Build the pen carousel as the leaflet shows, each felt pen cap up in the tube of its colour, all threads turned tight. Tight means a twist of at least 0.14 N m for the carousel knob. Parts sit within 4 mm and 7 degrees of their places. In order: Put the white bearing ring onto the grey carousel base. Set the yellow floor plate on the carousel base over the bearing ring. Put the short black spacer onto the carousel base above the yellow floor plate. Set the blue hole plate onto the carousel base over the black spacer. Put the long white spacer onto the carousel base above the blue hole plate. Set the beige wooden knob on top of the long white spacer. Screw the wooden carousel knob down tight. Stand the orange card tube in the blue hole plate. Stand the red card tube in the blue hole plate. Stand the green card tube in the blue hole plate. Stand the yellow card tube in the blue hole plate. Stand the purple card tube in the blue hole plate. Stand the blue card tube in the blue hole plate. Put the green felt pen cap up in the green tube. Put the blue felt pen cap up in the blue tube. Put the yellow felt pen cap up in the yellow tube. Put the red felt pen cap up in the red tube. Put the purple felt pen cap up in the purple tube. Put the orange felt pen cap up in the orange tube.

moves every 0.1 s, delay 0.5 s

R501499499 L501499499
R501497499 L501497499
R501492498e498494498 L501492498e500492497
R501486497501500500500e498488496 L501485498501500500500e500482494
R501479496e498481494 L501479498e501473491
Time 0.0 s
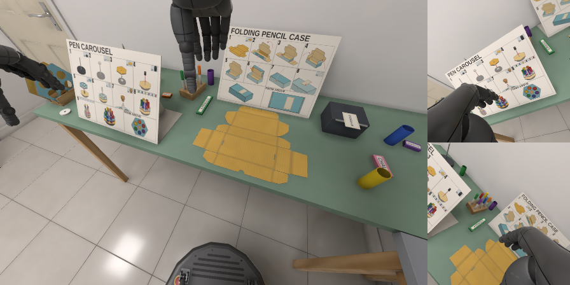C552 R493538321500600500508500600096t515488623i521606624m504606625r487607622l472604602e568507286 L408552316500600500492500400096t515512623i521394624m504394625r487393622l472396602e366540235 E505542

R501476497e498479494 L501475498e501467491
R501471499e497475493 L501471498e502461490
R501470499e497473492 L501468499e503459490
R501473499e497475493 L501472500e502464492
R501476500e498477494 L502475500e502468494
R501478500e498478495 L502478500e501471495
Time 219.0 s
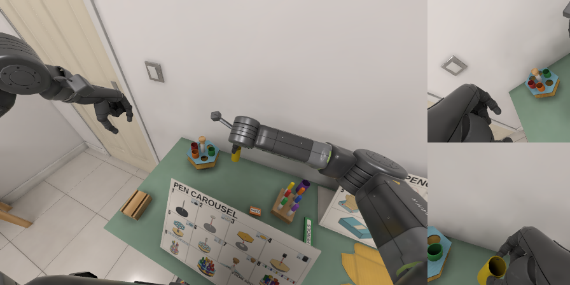C547 R518620356481598511554501584016t515525624i515569625m507545563r490543556l478542551e585583303 L434576337500600500467500406026t515481624i515425625m507457574r490460566l479461559e371560269 E505546

R482530508
R496523502
R502512499
hold
hold
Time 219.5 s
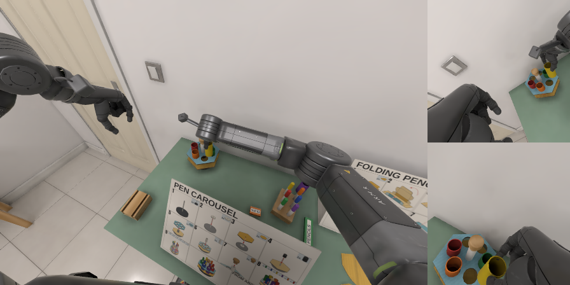C547 R491629368480598507536501593016t515525624i515569625m507545563r490543556l478542551e563584307 L434576337500600500467500406026t515481624i515425625m507457574r490460566l479461559e371560269 E505546

hold
hold
hold
R502499498
R503499498
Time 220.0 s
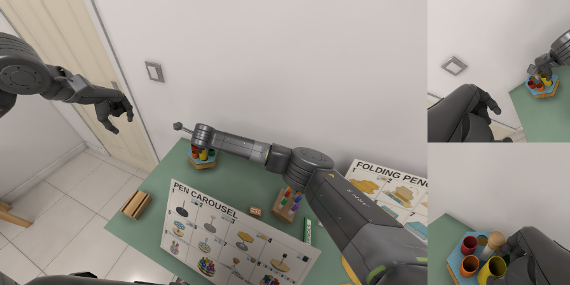C547 R488637369479598508534500594017t515525624i515569625m507545563r490543556l478542551e561587306 L434576337500600500466500406026t515481624i515425625m507457574r490460566l479461559e371560269 E505546

hold
hold
hold
R501499499
R502501500
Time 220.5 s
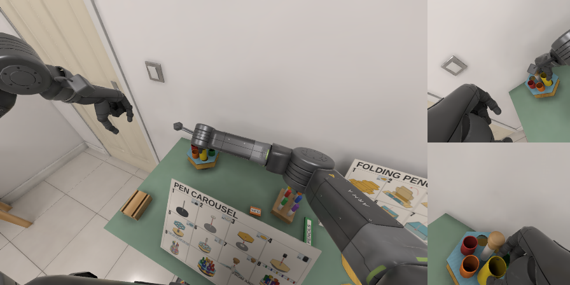C547 R488637369479597508534500594017t515525624i515569625m507545563r490543556l478542551e562587306 L434576337500600500467500406026t515481624i515425625m507457574r490460566l479461559e371560269 E505546

R504502501499500500500
R504504500
R502504500
R501505499
R500505499
R501506498
R501506498
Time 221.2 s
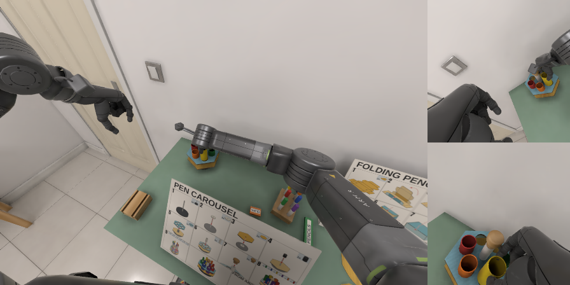C547 R489638369479598507535501594017t515525624i515569625m507545563r490543556l478542551e562588306 L434576337500600500467500406026t515481624i515425625m507457574r490460566l479461559e371560269 E505546

R501499499
hold
R501498500
hold
hold
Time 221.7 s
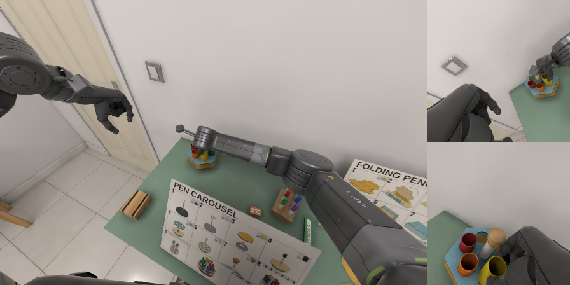C547 R489640369479598507534501594017t515525624i515568625m507545563r490543556l478542551e562589306 L434576337500600500467500406026t515481624i515425625m507457574r490460566l479461559e371560269 E505546

hold
R501494499
R500490500
R500487500
R500488499
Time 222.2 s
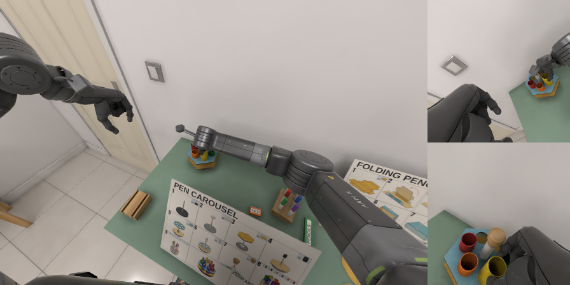C547 R489640369479598507534501594017t515525624i515569625m507545563r490543556l478542551e562589305 L434576337500600500467500406026t515481624i515425625m507457574r490460566l479461559e371560269 E505546

hold
R501496499
hold
hold
R501500499
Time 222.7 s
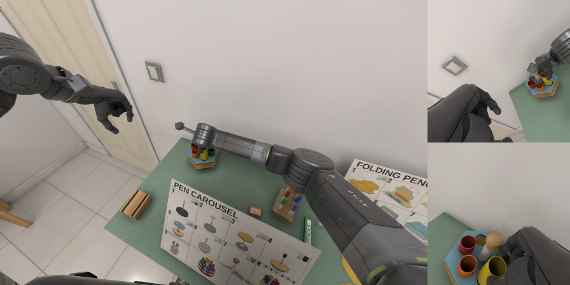C547 R489636369479598507534501594017t515525624i515569625m507545563r490543556l478542551e562587306 L434576337500600500467500406026t515481624i515425625m507457574r490460566l479461559e371560269 E505546

R501502498
R501504498
R502505498
R502505499
R501505499
R500505499
R500506498
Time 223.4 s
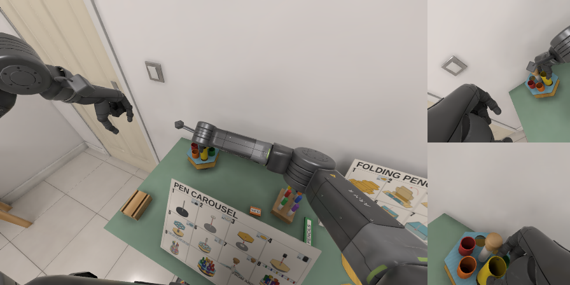C547 R489636369479598507534501594017t515525624i515569625m507545563r490543556l478542551e562588306 L434576337500600500467500406026t515481624i515425625m507457574r490460566l479461559e371560269 E505546

R501505499
R501505499
R501505499
R501505499
R501505499
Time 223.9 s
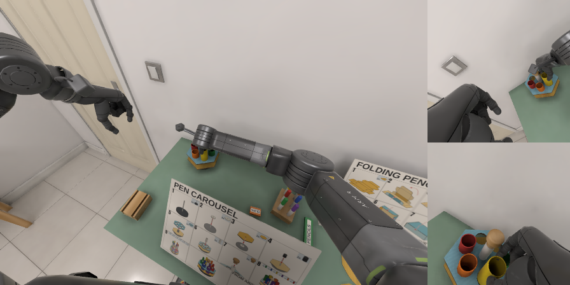C547 R489639369479598507534501594017t515525624i515569625m507545563r490543556l478542551e562589305 L434576337500600500467500406026t515481624i515425625m507457574r490460566l479461559e371560269 E505546

R501505499
R501505498
R501505499
R501505499
R501505499
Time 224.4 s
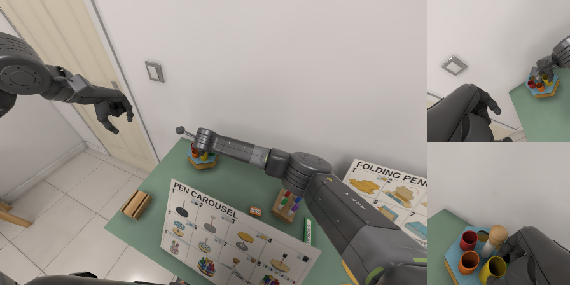C547 R489643369479598507534501594017t515525624i515569625m507545563r490543556l478542551e561591305 L434576337500600500467500406026t515481624i515425625m507457574r490460566l479461559e371560269 E505546

R501505499
R501505499
R501505499e499499500
R501504499
Rt502511497
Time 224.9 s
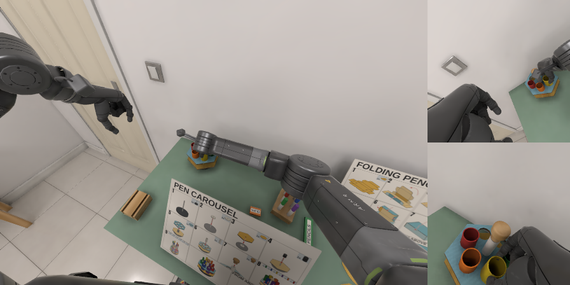C547 R489646369479598507534501594017t515525624i515569625m507545563r490543556l478542551e561592304 L434576337500600500467500406026t515481624i515425625m507457574r490460566l479461559e371560269 E505546

hold
hold
Rt501507499i501493499
Rt500502500i500498500
R501499499t500499500i500501500
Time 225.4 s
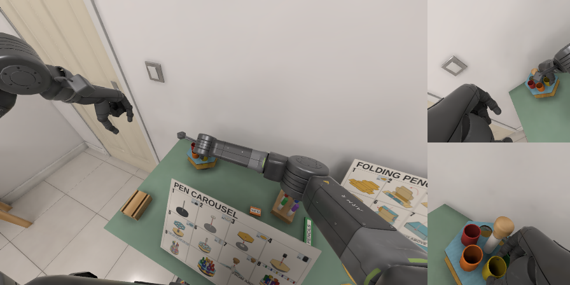C547 R489649369479598507534501594017t515525624i515569625m507545563r490543556l478542551e560593304 L434576337500600500467500406026t515481624i515425625m507457574r490460566l479461559e371560269 E505546

Rt500499500i500501500
Rt500498500i500502500
Rt500498500i500502500
Rt500495500i500504500m500499503r500499502l500499501
Rt500496500m500499506r500497503l501498505
Rm500500506r500498506l500499504
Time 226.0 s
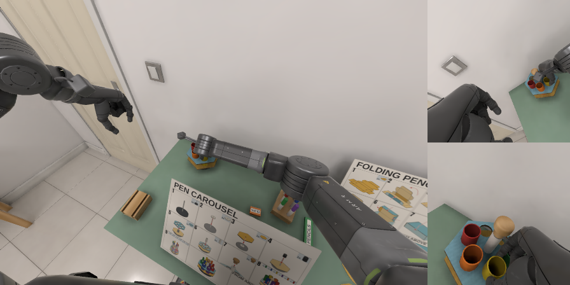C547 R489649369479598507534501594020t515523624i515571626m507545563r490543556l478542551e560593304 L434576337500600500467500406026t515481624i515425625m507457574r490460566l479461559e371560269 E505546

Rm500500506r500499504l501498504
R501495498m500500505l501499504
R502485497m500500504r500500502l501499504
R505474495500499500500r500500502
R513465492500498499500r500500502
R524460487500497499500r500500502
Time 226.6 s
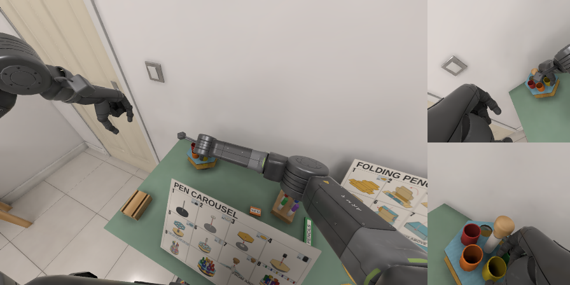C547 R489649369479598507534501594026t515519624i515575626m507544569r490540560l478540555e560593304 L434576337500600500467500406026t515481624i515425625m507457574r490460566l479461559e371560269 E505546

R536460482500495498500r500500502e543482501
R545463478499493497500r500500502e551482496
R549466477499492496500e553481492
R550466476499491497500e553481487
R549467476499491497500e551480484
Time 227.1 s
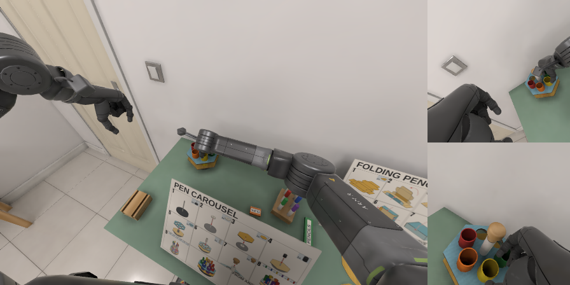C547 R492639367480598506533501594026t515519624i515575626m507544574r490540564l479539559e568589305 L434576337500600500467500406026t515481624i515425625m507457574r490460566l479461559e372560269 E505546

R550467476499492497500e550479480
R550468476499492496500
R550466476500492496500
R550467476500491496500
R550466476499492497500
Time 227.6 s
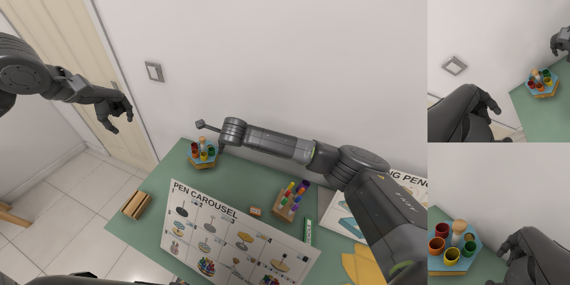C547 R514621357484599504521500598026t515519624i515575626m507544574r490540566l479539559e593579301 L434576337500600500467500406026t515481624i515425625m507457574r490460566l479461559e371560269 E505546

R551467476499492497500
R550467476499492497500
R549468477499491497500e535479455
R549467477500491497500e530480453
R550466476500492496500e526482452
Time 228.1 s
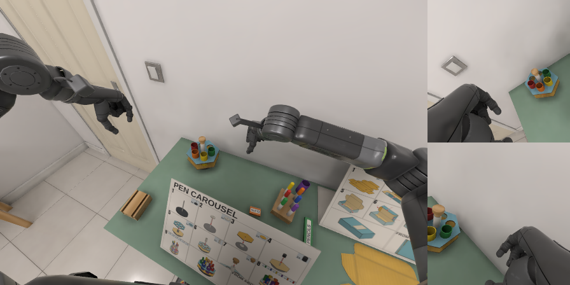C547 R538606346490599502507498600026t515519624i515575626m507544574r490540566l479539559e616570287 L434576337500600500467500406026t515481624i515425625m507457574r490460566l479461559e371560269 E505546

R548467477500493496500e521484454
R544471479499493497500
R538475482499493498500
R532479485499494498500
R524483489500496498500
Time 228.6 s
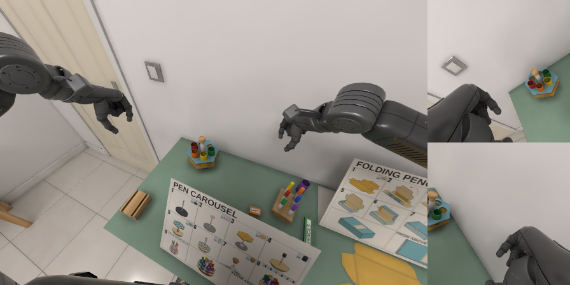C547 R562589335494600501493499600026t515519624i515575626m507544574r490540566l479539559e632560265 L434575337500600500467500406026t515481624i515425625m507457574r490460566l479461559e371560269 E505546

R513490494
hold
hold
hold
R500500500
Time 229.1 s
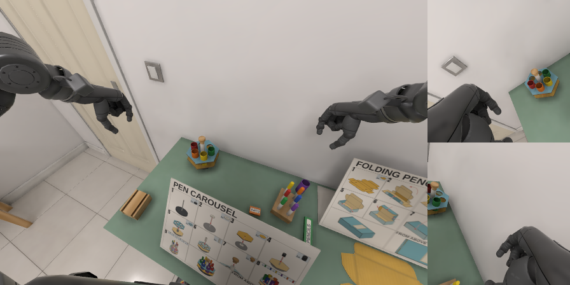C547 R582577326499600500482500598026t515519624i515575626m507544574r490540566l479539559e638556248 L434575338500600500467500406026t515481624i515425625m507457574r490460566l479461559e370560269 E505546

hold
R500501500
hold
hold
hold
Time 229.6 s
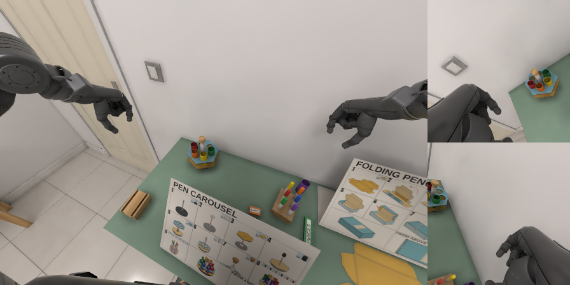C547 R584575325500600500481500598026t515519624i515575626m507544574r490540566l479539559e638556247 L434575337500600500467500406026t515481624i515425625m507457574r490460566l479461559e371560269 E505546

B500499499
B499491491
B496479479
R503500499 B493466465
B490455454
B489446446
B488441442
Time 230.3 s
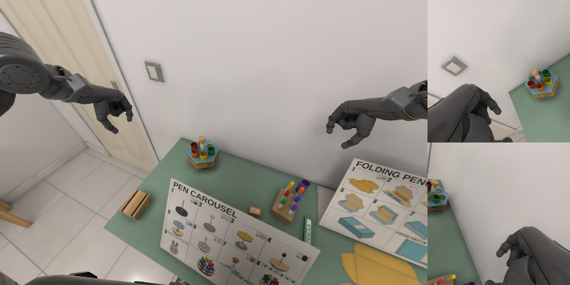C547 R584575326500600500481500598026t515519624i515575626m507544574r490540566l479539559e639556247 L434575337500600500467500406026t515481624i515425625m507457574r490460566l479461559e372560270 E505546

B487440440
B487442441
B489448447
B491457456
B493468467
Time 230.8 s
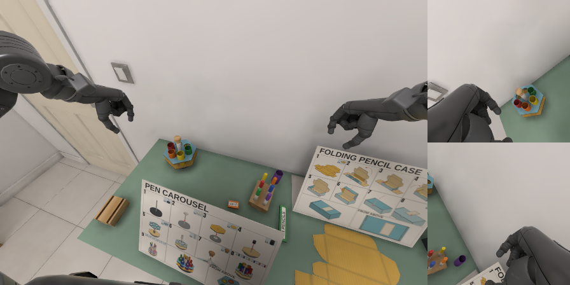C547 R585576325500600500482500598026t515519624i515575626m507544574r490540566l479539559e642556243 L435575337500600500466500406026t515481624i515425625m507457574r490460566l479461559e375560272 E505546

B496481480
hold
hold
hold
hold
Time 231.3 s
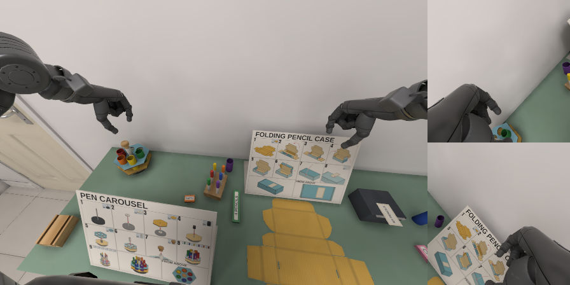C547 R583576326499600500481500598026t515519624i515575626m507544574r490540566l479539559e638556246 L433575338499600500467500406026t515481624i515425625m507457574r490460566l479461559e370560270 E505546

hold
hold
hold
hold
hold
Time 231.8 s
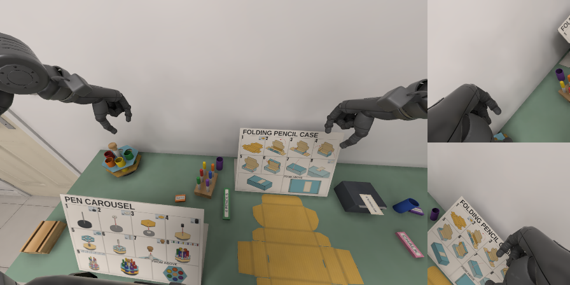C547 R584575326500600500481500598026t515519624i515575626m507544574r490540566l479539559e639556247 L433576338500600500467500406026t515481624i515425625m507457574r490460566l479461559e371560269 E505546

L500486501t500502500i500498500
L504472502500499500500t500504500i500496500
L514457505500496499500t500503500i500497500
L524451509500492498500
L538454515500488496500
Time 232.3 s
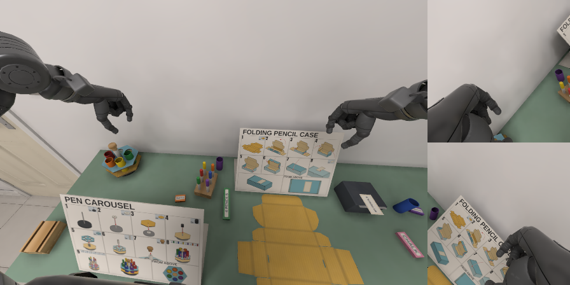C547 R584575326500600500481500598026t515519624i515575626m507544574r490540566l479539559e638556248 L434575338500600500467500406026t515481624i515425625m507457574r490460566l479461559e370560269 E505546

L549464520500485496500e541478553
L557478523500483495500e543473546
L560486524501481495500e542468537
L561494523501481494500e544471532
L560498523501481494500e546469527
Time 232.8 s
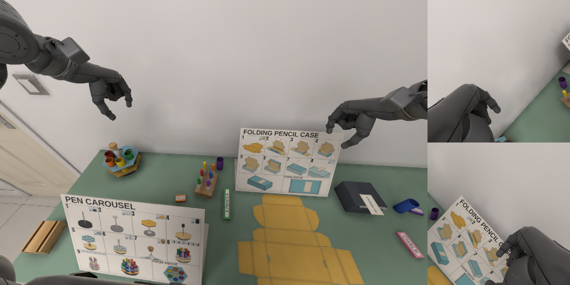C547 R584575326500600500481500598026t515519624i515575626m507544574r490540566l479539559e638556248 L440558340502600500473501404030t515484624i515422625m507457574r490460566l479461559e380556287 E505546

L560502523501481494500e551476526
L559504524501481494500e556483525
L559513523501481494500e558495524
L555523522501482494500e555502520
L547537518501485495500
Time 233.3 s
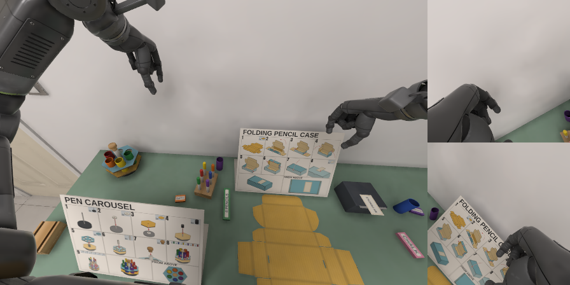C547 R584576326500600500481500598026t515519624i515575626m507544574r490540566l479539559e638556247 L469550352511599502503502400030t515484624i515422625m507457574r490460566l479461559e402542306 E505546

L536548514501488496500
L523557509501492497500
L513563505500495498500
L505565501e500533503
L501566499e498533501
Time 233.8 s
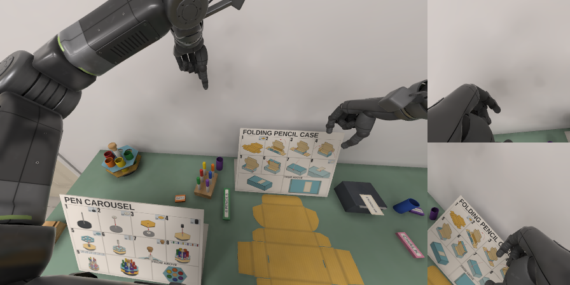C547 R584576326500600500481500598026t515519624i515575626m507544574r490540566l479539559e638556247 L498557364518598507535501406030t515484624i515422625m507457574r490460566l479461559e428539317 E505546

L499566499e497532500
L499567499e497539498
L499566499e501540497
L499566499
L499567499
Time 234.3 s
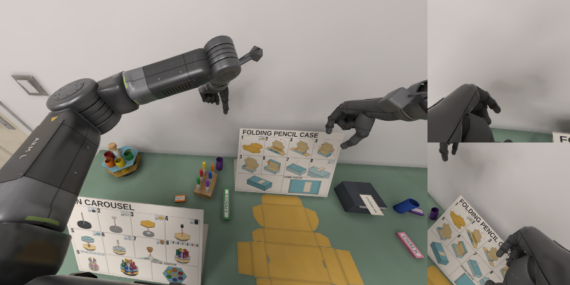C547 R583576325500600500481500598026t515519624i515575626m507544574r490540566l479539559e638556247 L507586368520597509544500410030t515484624i515422625m507457574r490460566l479461559e433555319 E505546

L499565499
L499561499e506530493
L499555499e507524494
L499544499
L499533498
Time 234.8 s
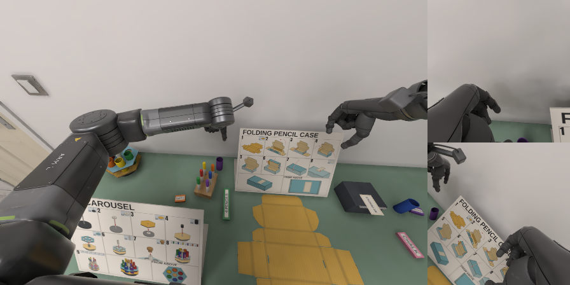C547 R584576325500600500481500598026t515519624i515575626m507544574r490540566l479539559e638556247 L507620368520598509544499410030t515484624i515422625m507457574r490460566l479461559e432574318 E505546

L499516499
hold
hold
hold
hold
